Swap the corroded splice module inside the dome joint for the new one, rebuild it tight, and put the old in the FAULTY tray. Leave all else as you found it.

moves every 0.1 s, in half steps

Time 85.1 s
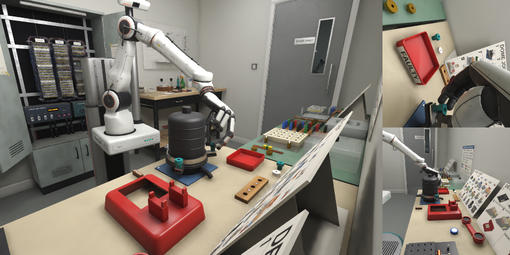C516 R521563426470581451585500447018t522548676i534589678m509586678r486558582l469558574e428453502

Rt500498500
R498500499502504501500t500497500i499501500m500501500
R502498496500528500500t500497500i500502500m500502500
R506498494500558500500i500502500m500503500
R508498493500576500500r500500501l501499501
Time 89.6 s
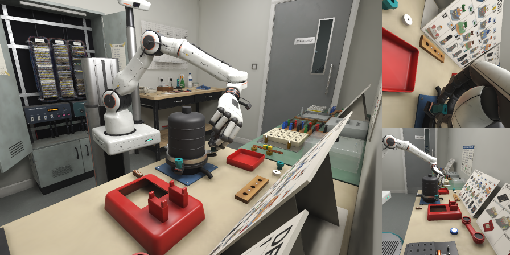C516 R522564426443581488521501402018t522548676i534588678m508586677r486558585l470557577e454468496

R489498508502418496500m500495498r499501496l500501497
R489498508502418496500r499501497l500501497
R487498507502422496500
R488498505502434496500t500508498i499497499m500498499l500500499
R492500502502466496500t500501500i500499500m500499500r500500501l500499501
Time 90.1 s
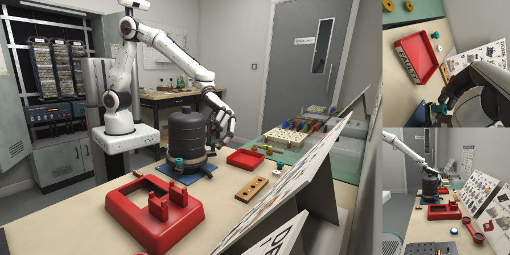C516 R521563426466581453581501442018t522548676i534588678m508585677r486559581l469559573e429454502

Rt500499500i500501500m500501500
Rt500498500i500501500m500501500
R499500497500518500500t500498500i500502500m500502500
R503498495500548500500t500497500i500503500m500503500
R508498493500570500500
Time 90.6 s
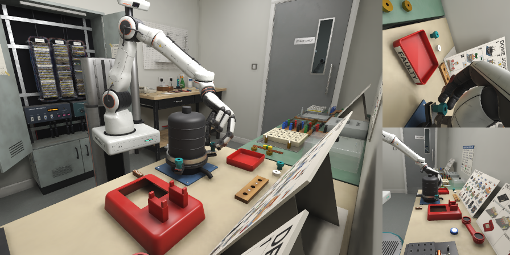C516 R521564426464582456577500436024t522545676i534591678m508588678r486558582l469558574e432455501

R508498493497580501500t500497500i500501500m500503500r500499503l501500502
R507498492497580501500i500499500r500500505l501499505
R505498491499584502500t500502500m500498500r500499511l501498510
R501498489501580503500t500504500i500496500m500495500
R500500491500574504500i500496500
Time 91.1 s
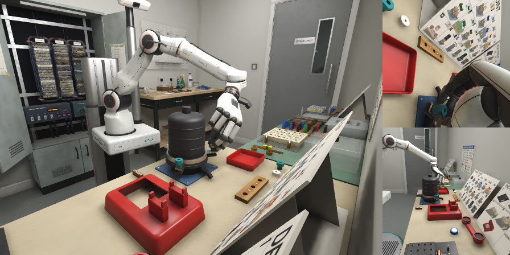C516 R522564425444583493513500401024t522544676i534591678m508588678r486557592l470556583e457471493

R499498493498570504500t499499500i500496500m500495500r500500502
R498500495499546502500t500498500i500496500m500495500
Rt500501500i499500500m500499500
Rt501508498i499498499m500497498r500500498l501500498
R498500504502498501500t501513497i499496498m500495497r500500496l501500496
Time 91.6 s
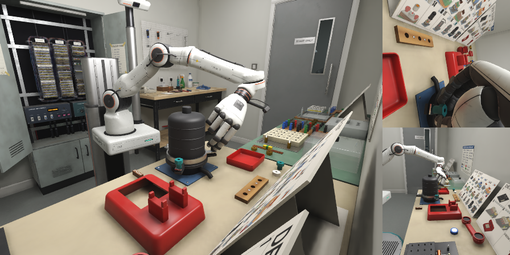C516 R522564425444582512479500402021t522545676i533587678m509586678r486557593l470556584e467483487

R497498505500476500500t501514496i499494498m500493496r500500496
R496498507500448500500t501511497m500493497r500500496l501501496
R494498511500432500500t501513497r500500496l501501496
R494498511499424497500r500501496
R492498511499422497500r500501496l500501497
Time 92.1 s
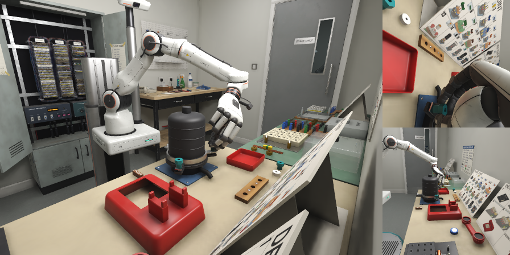C516 R522564426444581485526500403018t522546676i533587677m509585677r486557586l470557578e454468495

R490498510502420496500r500501496l500501497
R489498508502420496500
R487498507502420496500t500512496r499501496l500501497
R487498507502430496500t500508498i499496499m500496499r500501498
R489500503502460496500t500502500i500499500m500499500r500500501l500500501
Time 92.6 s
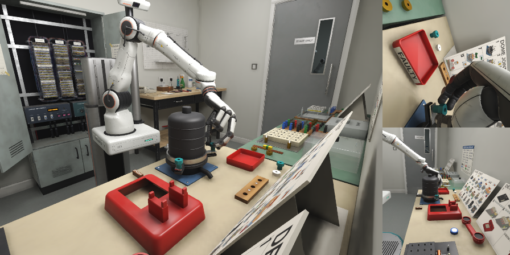C516 R521563426467581452583501444018t522547676i533587678m509586678r486558581l469559574e430454502

Rt500499500i500501500m500501500
Rt500498500m500501499
Rt500498500i500502500m500502500
Rt500497500i500502500m500502500
Ri500503500m500502500
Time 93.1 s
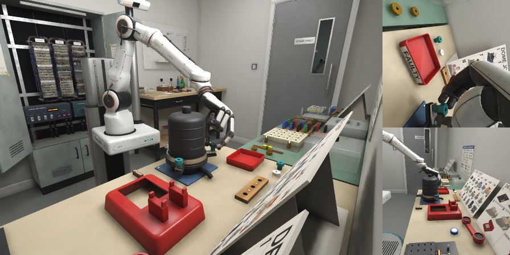C516 R521564426471582451586500449024t522544676i534590678m509589678r486558583l469558575e427453502

R499496497498510499500
R503496495498538499500t500499500i500500499m500502500r500499503l500499502
R508498493500564500500t500499500i500499500m500502500r500500505
R510500494499576502500i500500501r500500505l500499502
R507498492499582502500t499499500i500501501m500501500r500500506l500500502
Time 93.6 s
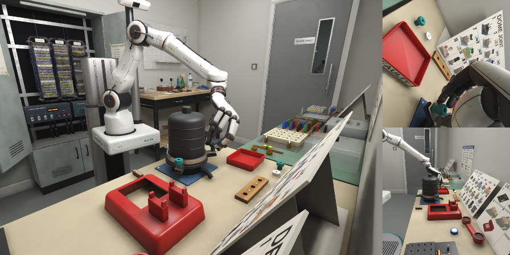C516 R522564426452582470552500415028t522542676i534591678m509592678r486558588l469557578e441459500

R504498493499584502500m500499500r499500506l501498507
R502498492499578502500t499504500i500494500m500495500
R502500492498576504500t500504500
R500500491500574504500t500504500i500494500m500495500
R499500493501558503500t500504500i500499499m500495500
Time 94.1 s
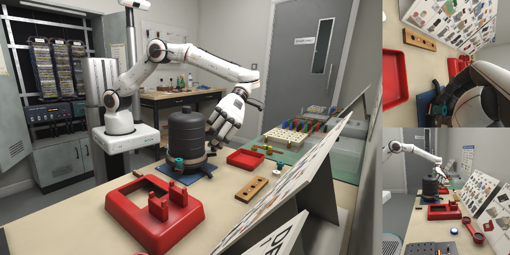C516 R522563425444582509484500401021t521545676i534587679m509587678r486558594l470555584e464479490

Rt500500501m500500499
Rt501504499i499496499m500498499r500500499l500501499
R496500503t502510497i499492499m500495498r500500496l501501497
R496500503500484500500t502514495i498490497m500492497l501501496
R495498509500456500500r500500496l501501496
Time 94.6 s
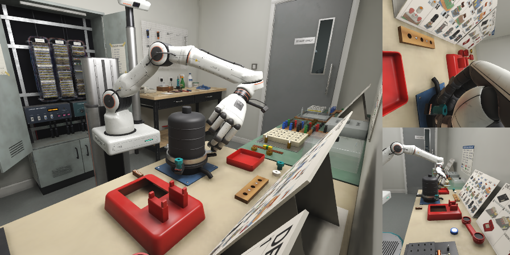C516 R522564425443582507487500401018t522546676i534586678m509585678r486558590l470556581e466482488

R495498513500434500500t501513496i499492497r500500496l501501496
R493498512501426498500r500500496
R492498511501424498500r500501496l500501497
R490498510501418498500i498491498r500501496l500501497
R488498509502418496500
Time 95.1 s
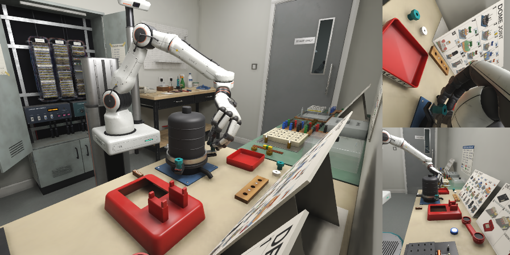C516 R522563426451581468555501417018t522546676i534586678m509585677r486558584l470558576e446462498

R486498508502420496500t499512497m499495498r500501496l500501497
R485500508502424496500t499510497i498493498m500496498
R488500505502450496500t499504499i499497499m500498499r500500499l501500500
R492500502t500499500i501500500m501500500r500499502l500499502
Rt500498500i500501500m500501500
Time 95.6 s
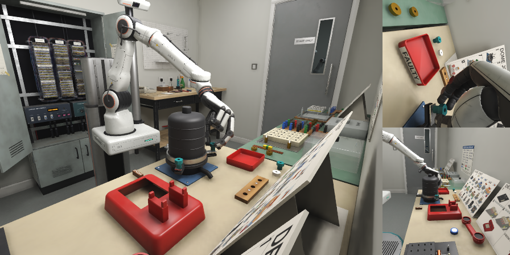C516 R522563426471582450586500449020t522546676i535587679m509586678r486558583l469558575e427453503

R496500500502506501500t500498500m500501500l500500501
R499500497500532500500t500497500i500502500m500502500
R504498493500560500500i500502499m500503499
R508498493500576500500t500499500
R507498492499580502500i500502500m500503500r500500501l501500501
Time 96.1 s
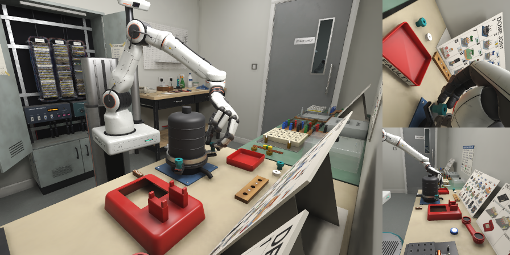C516 R521563426455583465561500421026t522543676i535590678m509590677r486558584l469558575e440458500

R507498492499582502500t500499500i499502500r500499503l501498504
R505498491498578504500t499503501i499495500m500497501r500499510l501497509
R501498489498576504500
R499500488499574502500m500495500
R498500492501562503500t500505500i500500499m500495500
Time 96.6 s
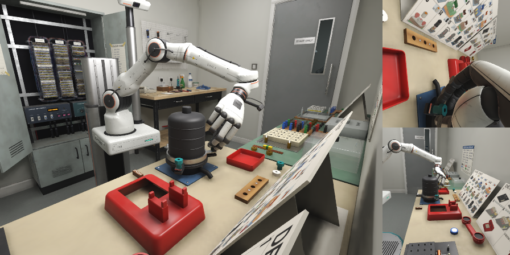C516 R522564425444583508486500401021t521544677i534587678m509587678r486557594l470555584e463478490

R497500496501532503500t500501500i500501500m500495500
Rt501503499i500498500m500499500
R497498501t502508498i499495499m500496498r500501498l500501498
R498498504500488500500t502514496i499493498m499494496r500500496l501500496
R497498505500460500500t501511497m499494497r500500496l501501496
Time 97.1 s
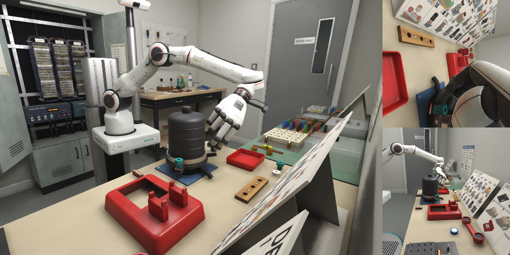C516 R522564425444582511482500402019t521546677i534587678m509586678r486557592l470556583e466482488

R497496510500438500500t501512496r500500496l501501496
R496496512498428499500t501514496i499493498m500494498r500500496l501501496
R493496510499422497500t501515496i499492498m500493497r500500496
R493496510502418496500r500501496l500501497
R491496509502420496500r500501496l500501497
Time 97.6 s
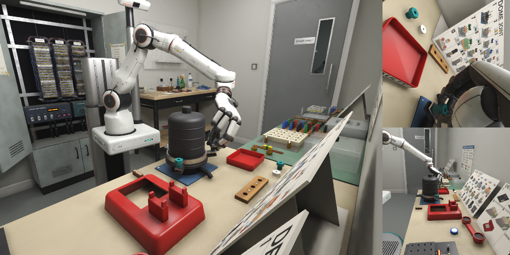C516 R522564426450581470553501415018t522547677i534587678m509585677r486558585l470557576e447463498

R489498508500420496500r499501496l500501497
R487498507502422496500t500513496i498493498m500495498
R490498506502444496500t500506498i499497499m500498499r500500499l500500499
R494498503502476496500t500499500i501500500m500501500r501500502l500500502
Rt500498500i501500500
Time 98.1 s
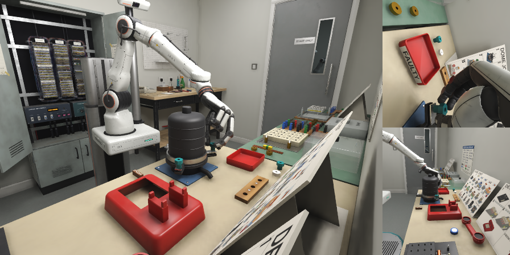C516 R521563426470582450586500449019t522546676i534588678m509586678r486558582l470558574e427453502

R497498501501502498500t500498501i500501500m500501500r500500502
R500498496500526500500t500498500i499502500m500502500
R506498494500556500500t500496500i499504500m500504500
R508498493500574500500i500504499
R507498492499580502500i500502500m500503500r500500502l500499502
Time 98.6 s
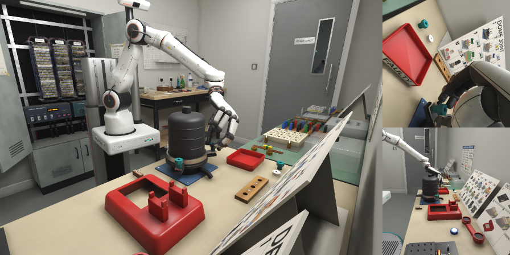C516 R521563426454583467558500418029t521541677i534593678m509591678r487558585l469558576e438458500

R505498491499584502500r500499503l501498504
R505500491499582502500t500505500i500496500m500496500r499499509l501498508
R503498490498576504500i500494500m500495500
R500498491500574504500t500505500i500494500m500495500
R498500492501566503500t500499500i500494500m500495500l500500501
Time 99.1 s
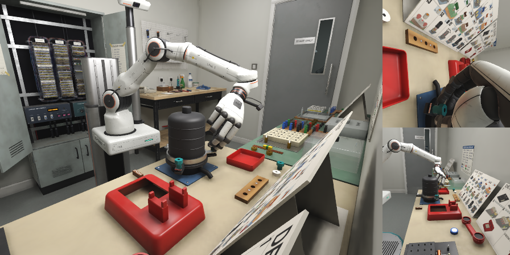C516 R522563425444583507489500401021t521545677i534587678m509587678r486557594l470555584e462477490

R497502496501538503500t500501500i500499500m500499500
Rt501507498i499497499m500497498r500501499l500500499
R495500504499500502500t501513497i498495498m500495497r500500496l501500496
R496498503500492500500t501515495i498492497m500492496l501501496
R497498505500466500500t501513496r500500496l501501496
